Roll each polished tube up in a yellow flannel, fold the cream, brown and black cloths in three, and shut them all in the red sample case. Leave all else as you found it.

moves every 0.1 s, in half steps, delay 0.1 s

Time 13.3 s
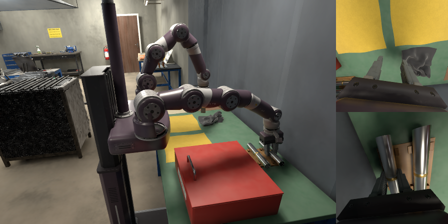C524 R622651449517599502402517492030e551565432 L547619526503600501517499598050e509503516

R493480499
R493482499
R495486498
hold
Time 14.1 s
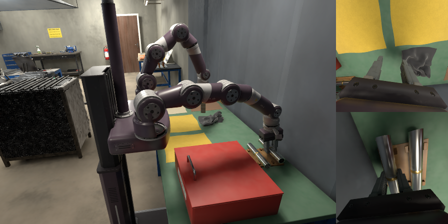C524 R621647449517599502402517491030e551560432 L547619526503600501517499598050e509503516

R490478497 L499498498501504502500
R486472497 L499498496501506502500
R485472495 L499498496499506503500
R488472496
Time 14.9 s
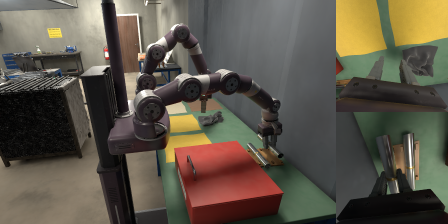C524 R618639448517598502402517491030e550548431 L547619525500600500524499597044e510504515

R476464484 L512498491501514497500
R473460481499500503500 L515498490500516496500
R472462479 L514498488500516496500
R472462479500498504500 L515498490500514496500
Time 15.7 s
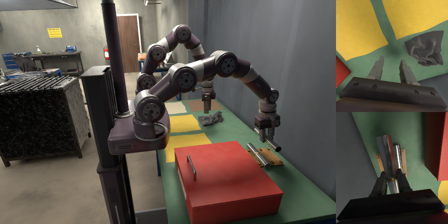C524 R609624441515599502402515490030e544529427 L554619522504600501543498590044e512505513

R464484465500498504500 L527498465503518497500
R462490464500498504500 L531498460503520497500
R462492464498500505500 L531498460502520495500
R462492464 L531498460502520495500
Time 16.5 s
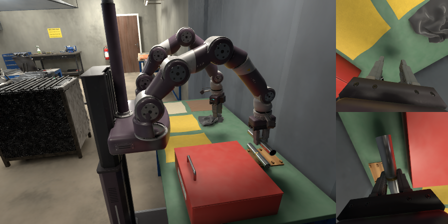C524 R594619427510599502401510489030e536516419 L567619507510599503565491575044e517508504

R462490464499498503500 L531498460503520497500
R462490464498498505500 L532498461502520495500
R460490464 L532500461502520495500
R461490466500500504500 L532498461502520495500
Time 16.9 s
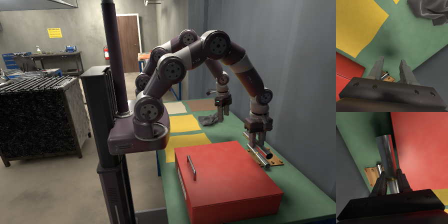C524 R586618420508600501401508487030e532512415 L574619499513599503576489564044e520511500

R463490465500500504500 L530498458502520495500
R465492471 L530500456501520497500
R467496477499500503500 L528502452501518497500
R468498480 L525502449504518499500
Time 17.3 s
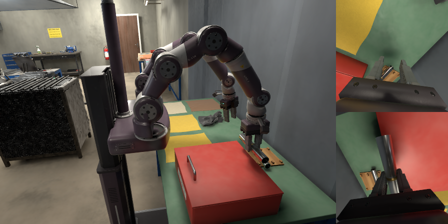C524 R579617413505600501401506487030e529508411 L581619490515599503584486552044e522514495

R468496480499500503500 L527502448503518497500
R468496480499500503500 L528502450501518497500
R467496481499500503500 L527502448501518497500
R467498481499500503500 L525502449504518499500
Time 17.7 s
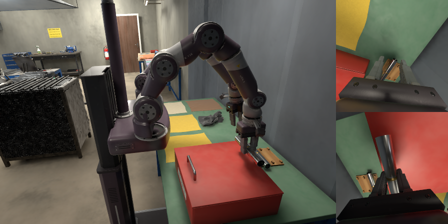C524 R572617408504600501401504487030e526506409 L587620479517599503590484541044e525519489

R469496482499500503500 L528502450504518499500
R469496482500500504500 L528504450501518497500
R469496482 L528502450501518497500
R467498481499500503500 L525502449503518497500
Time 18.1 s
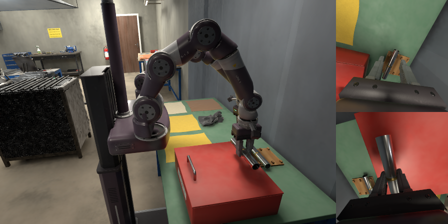C524 R566617404502600501401502487030e523504407 L593621468518598503594482528044e528525483

R469498482 L526504451503518497500
R476496488 L518520458502512499500
R481496497 L511534468500508500500
R485496500 L505544474499506498500
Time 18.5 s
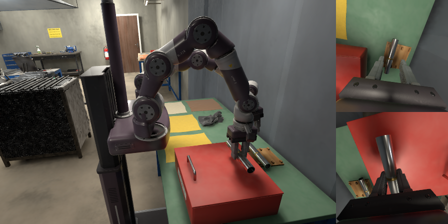C524 R560617400501600500401501487030e520502405 L599623458518598503597481516044e531534477

R487498501 L506542476499506498500
R486498501 L505542474
R485496500 L505542474502504499500
R487496499 L505544474502506499500
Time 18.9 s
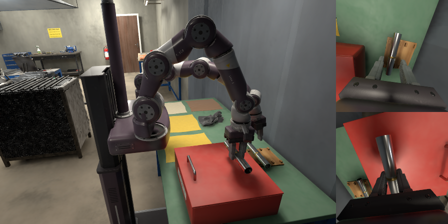C524 R558617400501600500401501487030e519502405 L600632452518598503597481512044e533543473

R487496501 L506540476499506498500
R490498502 L502524484
L499508496
hold
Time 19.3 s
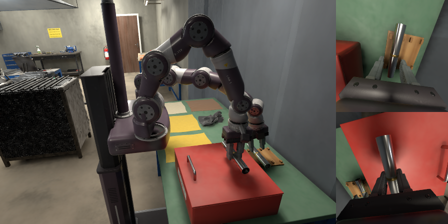C524 R556617400501600500401501487030e518501405 L602640447519598503598481509044e534554470

hold
hold
hold
R499496503 L496496501
R498496505
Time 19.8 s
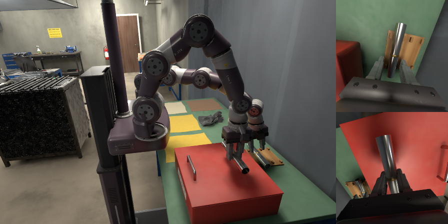C524 R556617400500600500401501487030e518501405 L602641447519598502598481509044e534553470

L497496503
hold
R498496501
hold
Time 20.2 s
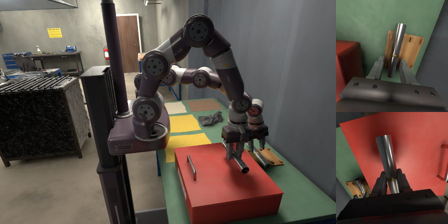C524 R556617400501600500401501487030e518501405 L602640447519598502598481509044e534553471

L499504503
L505516507
L509524512501500497500
L510528513500498496500
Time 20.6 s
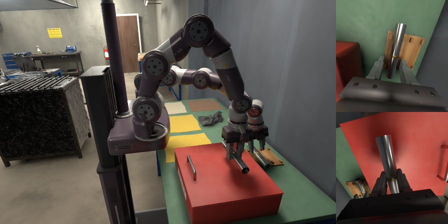C524 R556617400501600500401501487030e518501405 L602642447519598502598481509044e534555471

L508524510
L504518505
L501514504
L501514504
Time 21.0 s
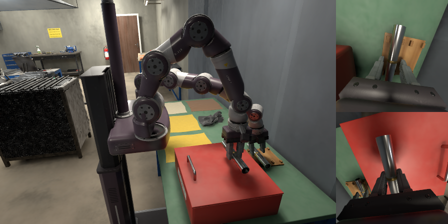C524 R556617400501600500401501487030e518501405 L604647449520598503597479510044e535561471

L500516504
L501514504
L501510502
hold
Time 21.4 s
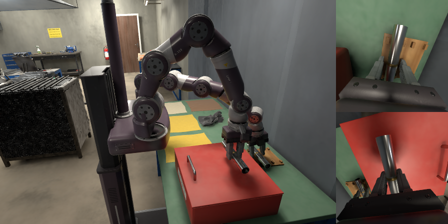C524 R556617400501600500401501487030e518501405 L605651449520598503597479510044e535565472

L496500501
hold
hold
L499500503
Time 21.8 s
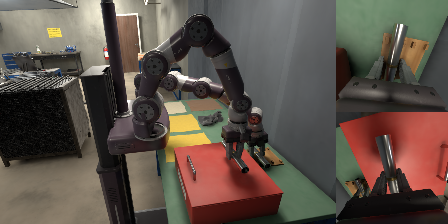C524 R556617400501600500401501487030e518501405 L605652449521598503597479510044e535566472

L501504502
L501506502
L500506504
hold
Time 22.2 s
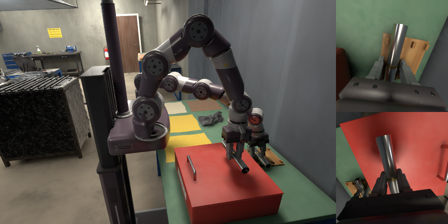C524 R556617400501600500401501487030e518501405 L606652449521598503597479510044e535568472

hold
L499508503502500499460
L499506503502500499460
L497504503500500500471
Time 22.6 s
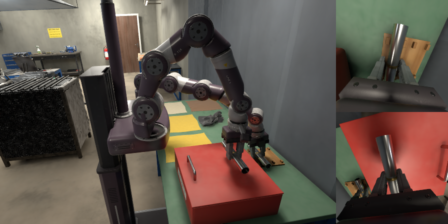C524 R556617400501600500401501487030e518501405 L606652449520598503597479510029e535569472

hold
hold
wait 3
L495500504
L495498504
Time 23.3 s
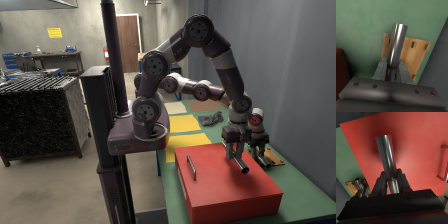C524 R556617400501600500401501487030e518501405 L606652449520598502597479510029e535570472

L495494504
L494490502
L494484502
L494480500
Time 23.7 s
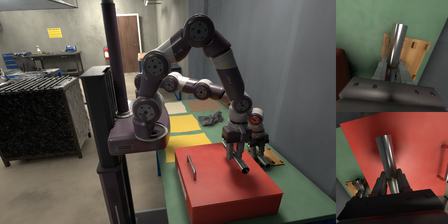C524 R556617400500600500401500487030e518501405 L606652450520598503597480510029e535568472

L494480500
L494478500
L494478502
L493480503
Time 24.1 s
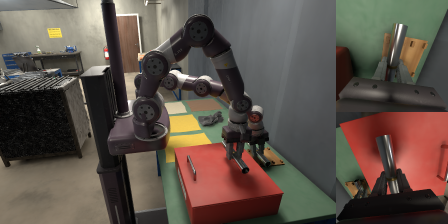C524 R556617400500600500401501487030e518501405 L605649449520598503597479510029e535563472

hold
hold
L498496501
hold
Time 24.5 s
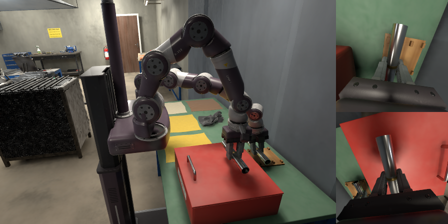C524 R556617400500600500401501487030e518501405 L605647449520598503597480510029e535560472

L496494501
R498496505 L491486510
R499496507 L487476520
R499496507 L484470526499498503500
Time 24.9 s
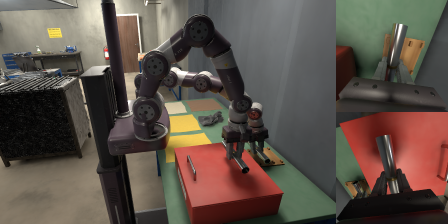C524 R556617401500600500401500487030e518501405 L604645450521598503597479510029e535558472

R499498509 L484468526
R499498509 L484468524
R499496507 L484470524501500504500
R499496507 L484470526500498504500
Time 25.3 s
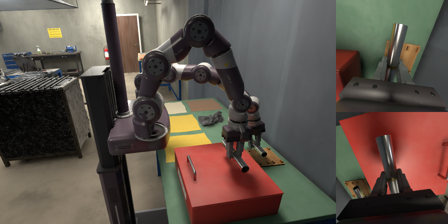C524 R556617402500600500401500487030e518501406 L601639455519598502597480511029e534548475

R499496509 L483472528
R502498516 L481478538499498503500
R505498524 L476486548500500504500
R507500527 L475490555500500504500
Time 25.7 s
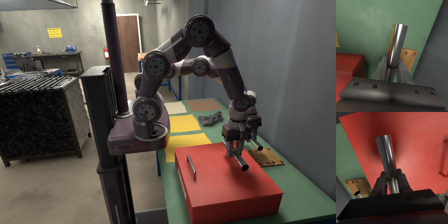C524 R557617404500600500401500487030e518501407 L598635462517599502598483512029e533540478

R507500527 L475490555500498504500
R506498526500500500500 L475490555500498504500
R506498526 L475488555500500504500
R504500526 L475488555500500504500
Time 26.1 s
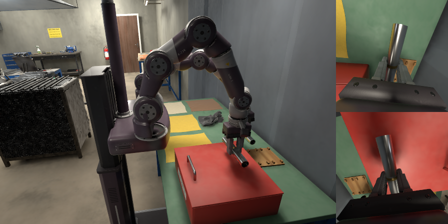C524 R559617410500600500401500487030e520502410 L593633473514599501598486512029e533534485

R504500526 L475490555500498504500
R506498526 L473492556500498504500
R507498527 L474490553501498504500
R507500527 L470492549501500504500
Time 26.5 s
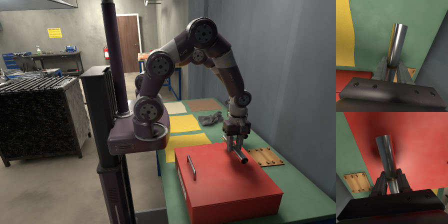C524 R561618415500600500401500487030e521503413 L588632485512599501598488513029e531529491

R507500527 L462498541500500504500
R507500527 L460500535500500504500
R507498527 L460500535500500504500
R509498527 L460502535500500504500
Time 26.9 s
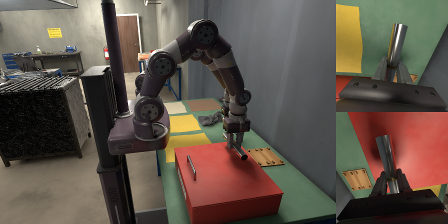C524 R563618421500600500401500487030e522504416 L581632493509600501599491513029e529525496

R509498527 L460502535500500504500
R509500527 L459502533500500504500
R507500527 L459500533500500504500
R507498527 L460500535500500504500
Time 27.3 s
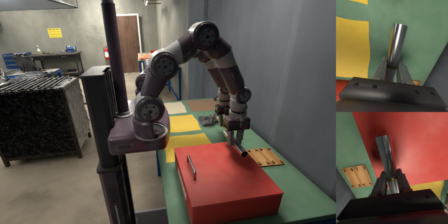C524 R565619426500600500401500487030e524505419 L573633501506600500599494513029e527522501

R507498527 L460500535500500504500
R509500527 L462500535500500504500
R509500527 L461502533500500504500
R507498523 L464504527501500504500
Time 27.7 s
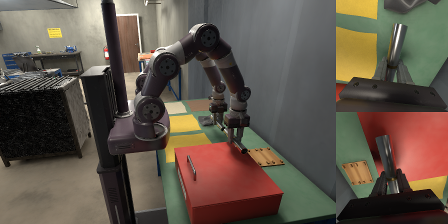C524 R567619432500600500401500487030e525507422 L565634508503600500599497513029e525519505

R506496519 L468508522501500504500
R505496517 L470508516
R504498516 L472508516499500503500
R502498510 L480504510
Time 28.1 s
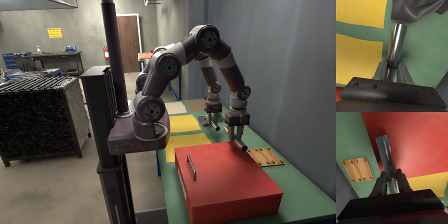C524 R569619436500600500401500487030e526508425 L559636513501600500599499513029e524519509

hold
hold
hold
hold
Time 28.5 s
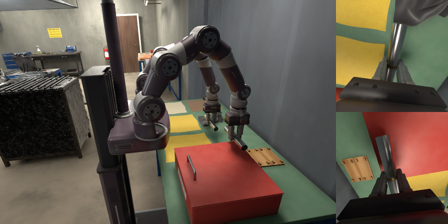C524 R569619437500600500401500487030e526508425 L558637514500600500599500513029e524519510

hold
R497498497 L497498497
hold
hold
hold
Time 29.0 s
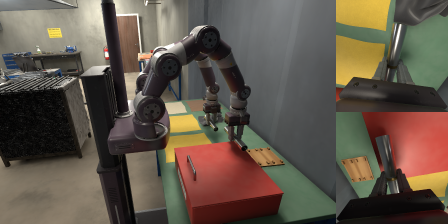C524 R569619437500600500401500487030e526508425 L557637513500600500599500513029e524519510

B498503500
B493510500
B486521501
L493496505 B480532501
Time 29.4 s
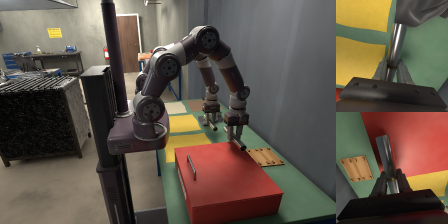C524 R567620439500600501401500487030e525508427 L556637515500600500599500513029e522519511

B473541501
R494494507 B468548501
B465553502
B465555502
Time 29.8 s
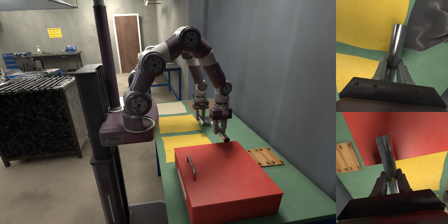C524 R553619456500600500401500486030e512508441 L541637532500600500599500514029e509518526

B465554502
B467551501
B471545501
B476537501
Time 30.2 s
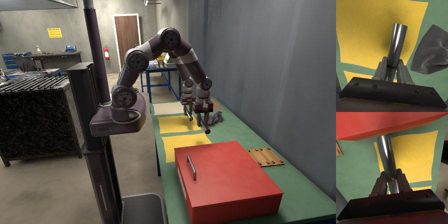C524 R536619477500600500401500486030e495508462 L523637553500600499599500514029e492519546

B482527501
B489517501
hold
hold
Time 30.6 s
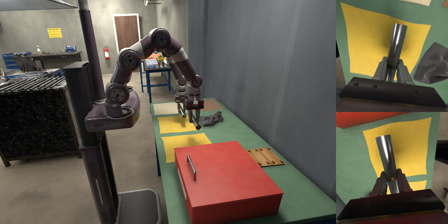C524 R528619486501600500401501486030e486508473 L515637562500600499599500514029e482519557

hold
hold
hold
R496518500 L496506501
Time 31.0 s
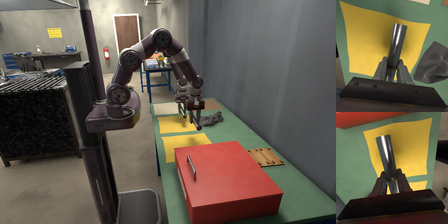C524 R528619485500600500401500486030e485508473 L516637562500600500599500514029e482519558

R500542494 L499516498
R503554490 L503522497
R503552490 L505522496
R499550492 L501522497
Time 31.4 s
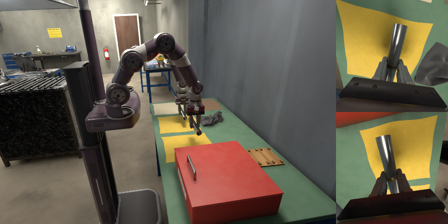C524 R529628485500600500401500486030e489513474 L516641562500600500599500514029e484521558

R496550491499502498500 L501520497
R498550490 L501520497
R501550491 L501520497500502500500
R501550493 L502520499
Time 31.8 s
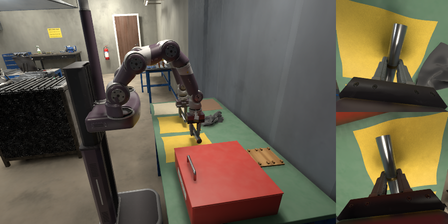C524 R529639483500600500401500487030e495521474 L517646561500600500599500514029e486526558

R500548494 L504518499
R498534494 L501516497
R499520496 L499510498
R497512499 L499508498
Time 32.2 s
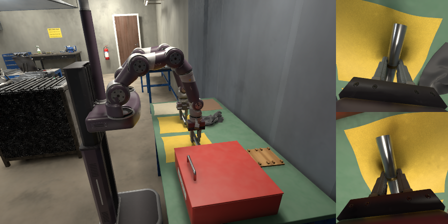C524 R530649482500600500401500486030e499529475 L518650561500600500599501513029e488530558

R497512499 L499508498
R497512499 L500510500
R499512498 L500508500
R497510499 L500506500
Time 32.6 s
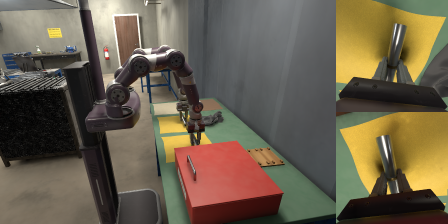C524 R529652482501600500401500486030e500531475 L518652561500600500599500513029e489532558

R497506499 L497506499
R497504499 L497506499
R497504499 L497504499
hold
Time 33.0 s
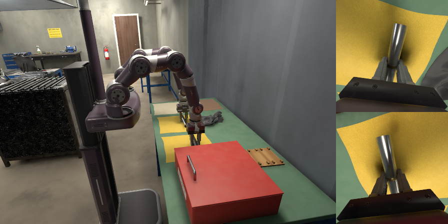C524 R529654481501600500401500486030e501533475 L518654561500600500599500514029e490534558

hold
L497498499499500498500
hold
hold
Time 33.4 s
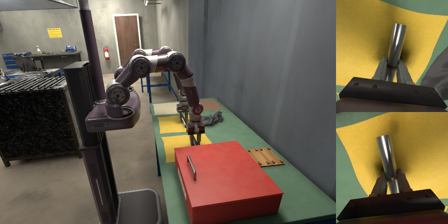C524 R529654481501600500401501486030e501534475 L518654561500600500599500514029e490534557

R498500501 L498500501
L498502501
hold
L497502499
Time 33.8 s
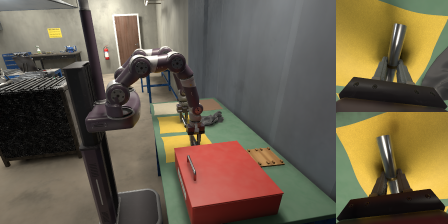C524 R529655481501600500401501486030e501534475 L518654561500600501599500514029e490534557

hold
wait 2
R498500501500500500510 L498502501498500501511
hold
hold
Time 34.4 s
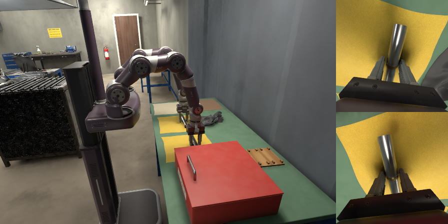C524 R529655482500600500401500486040e501534475 L518655561500600500599500514040e490534557

L497498499
hold
hold
R499498498
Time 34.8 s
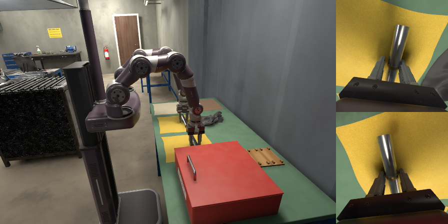C524 R529655482500600500401500486040e501534475 L518655561500600500599500514040e490534558

hold
hold
R498482501 L497484499
R498466501 L497468499
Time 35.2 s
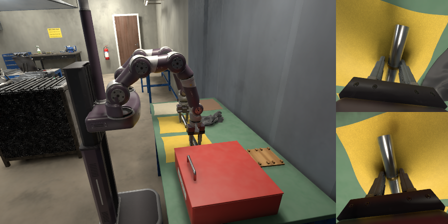C524 R529655481500600500401500486040e501534475 L518655561500600500599500514040e490534558

R497458499 L498458501
R496460500 L498460501
R498460501 L500460500
R500464500 L502462499
